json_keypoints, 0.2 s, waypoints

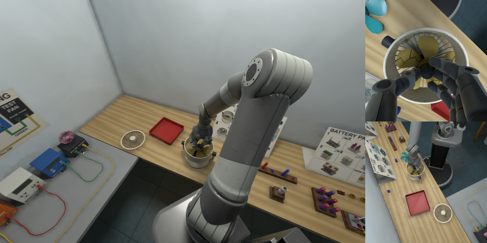R 424 -207 156, 2 5 -100, 28 96 5, 23, tips 0 -22 175, 30 14 176, 0 25 179, -30 15 176. Base. Head -27 46. Camera 11 120 891, 62 -31 -72, -45 -89 0
{"arm": {"points": [421.8, -212.6, 275.3, 417.8, -227.3, 154.3, 430.0, -185.7, 156.7], "thumb": [0.0, -22.0, 175.3], "index": [30.3, 14.0, 175.9], "middle": [0.0, 24.7, 179.0], "ring": [-30.3, 15.0, 175.7]}, "base": [0.0, 0.0, 0.000], "head": [-0.468, 0.801]}

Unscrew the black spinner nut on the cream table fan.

{"arm": {"points": [426.4, -211.4, 274.4, 428.0, -219.0, 153.9, 422.9, -191.1, 155.4], "thumb": [0.0, -10.8, 171.3], "index": [30.3, 13.4, 175.9], "middle": [0.0, 11.2, 175.0], "ring": [-30.3, 15.2, 175.7]}, "base": [0.1, 0.0, 0.000]}
